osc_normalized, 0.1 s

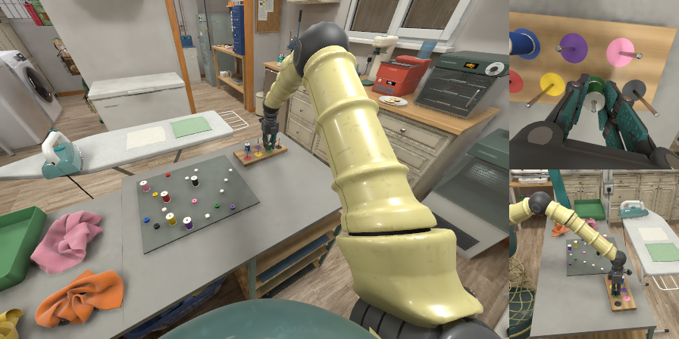R 911 -428 62, 0 0 -100, -5 -100 0, 24. Base. Camera 129 -32 626, 71 -28 -65, -37 -93 0

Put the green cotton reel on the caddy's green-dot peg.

[0.000, 0.000, -0.002, 0.000, 0.000, 0.000, 0.99, 0.000, 0.000, 0.000]
